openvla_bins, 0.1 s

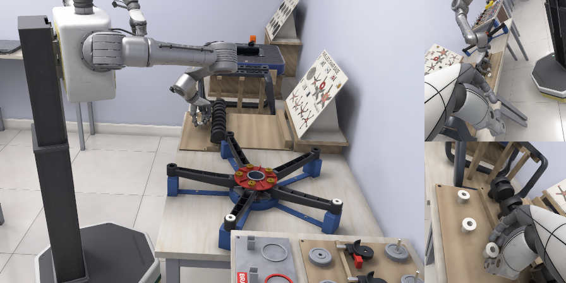R -56 -88 1913, -4 89 46, 73 -29 62, 32, tips 15 26 134, 26 75 135, 7 75 135, -11 43 71. L -380 -515 2119, -4 89 46, -54 -40 74, 4, tips 17 -36 122, 19 -66 124, 7 -47 80, -11 -43 71. Base. Camera 1620, 4 -89 -46

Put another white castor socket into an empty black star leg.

128 128 128 128 128 128 65 128 129 128 128 126 128 128 126 128 128 128 128 128 128 128 128 128 128 9 128 128 128 128 128 128 128 128 128 128 128 128 128 128 128
